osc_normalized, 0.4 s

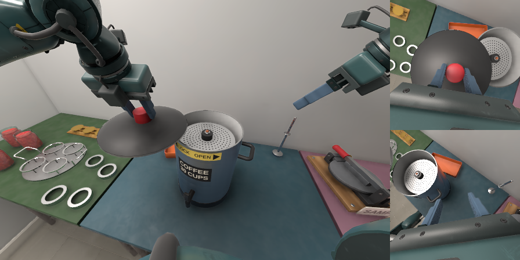R 380 -343 404, 50 26 -83, 47 -88 0, 62. L 434 63 378, 40 -14 -91, -32 -95 1, 40. Base. Head -10 36. Camera 115 -15 544, 79 -14 -59, -17 -98 0

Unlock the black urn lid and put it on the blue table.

[0.000, 0.000, 0.000, 0.000, 0.000, 0.000, -0.12, -0.052, 0.393, -0.382, 0.004, 0.001, -0.292, 0.99, 0.000, 0.000, 0.000, 0.000, 0.000]
